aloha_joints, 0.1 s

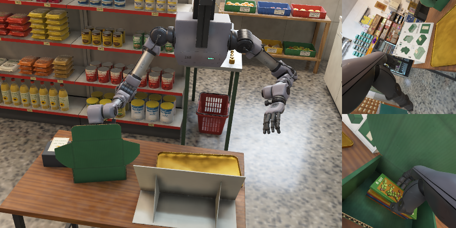R joints 21 28 84 37 -69 -15, 579 -442 70, 0 0 -100, 98 20 0, 47, tips 15 15 124, 23 77 125, 5 77 125, -13 76 122, -33 71 109. L joints -19 54 133 26 -35 -5, 480 345 223, 61 14 -78, -65 66 -38, 96, tips 15 12 123, 26 -105 124, 5 -106 125, -16 -106 122, -40 -102 103. Torso joints 451. Base. Camera 1900 -87 1137, -86 -3 -52, -5 100 4
[-0.323, 0.939, 2.319, 0.447, -0.615, -0.088, 1.00, 0.015, 0.012, 0.123, 0.026, -0.105, 0.124, 0.005, -0.106, 0.125, -0.016, -0.106, 0.122, -0.040, -0.102, 0.103, 0.365, 0.491, 1.458, 0.641, -1.210, -0.265, 0.49, 0.015, 0.015, 0.124, 0.023, 0.077, 0.125, 0.005, 0.077, 0.125, -0.013, 0.076, 0.122, -0.033, 0.071, 0.109, 0.451, 0.000, 0.000, 0.000]

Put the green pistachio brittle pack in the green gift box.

[-0.323, 0.938, 2.318, 0.448, -0.615, -0.089, 1.00, 0.015, 0.012, 0.123, 0.026, -0.105, 0.124, 0.005, -0.106, 0.125, -0.016, -0.106, 0.122, -0.040, -0.102, 0.103, 0.361, 0.486, 1.445, 0.636, -1.195, -0.273, 0.34, 0.016, 0.032, 0.121, 0.022, 0.068, 0.124, 0.005, 0.071, 0.124, -0.013, 0.074, 0.122, -0.033, 0.071, 0.109, 0.451, 0.000, 0.000, 0.000]
